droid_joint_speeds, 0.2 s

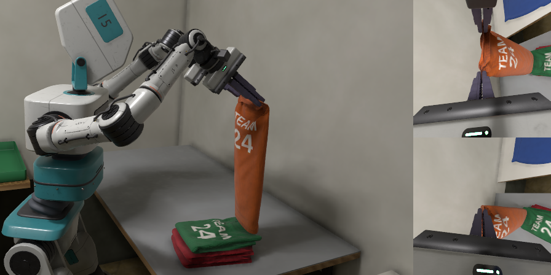R joints 110 37 -64 82 74 -83 -67, 640 -184 512, 78 23 -59, -54 -25 -80, 4. L joints 132 0 -91 71 75 -85 3, 589 -51 513, 84 2 -54, -50 -35 -79, 3. Torso joints 351. Base. Camera 469 -1398 725, 2 96 -27, 100 0 8

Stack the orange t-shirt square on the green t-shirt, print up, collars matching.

[0.07, 0.05, -0.04, 0.03, 0.17, -0.16, 0.01, 0.98, 0.00, -0.05, 0.08, -0.04, 0.15, -0.13, -0.02, 0.98, 0.002, 0.000, 0.000, 0.00]
